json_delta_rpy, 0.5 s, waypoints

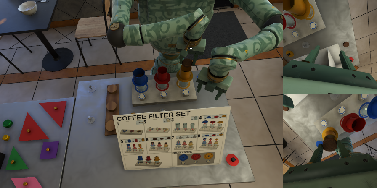R 361 48 212, 0 0 -100, -22 -98 0, 47. L 522 121 197, -1 0 -100, 49 87 0, 66. Base. Camera 912 -77 838, -51 -11 -85, -6 99 -9

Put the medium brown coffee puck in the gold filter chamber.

{"right": {"position": {"x": -3.2, "y": -0.9, "z": -24.7}, "grip": 0.37}, "left": {"rotation": {"roll": -0.3, "pitch": -0.1, "yaw": -0.1}}, "base": {"forward": 0.0, "left": 0.1, "turn_left": 0.0}}
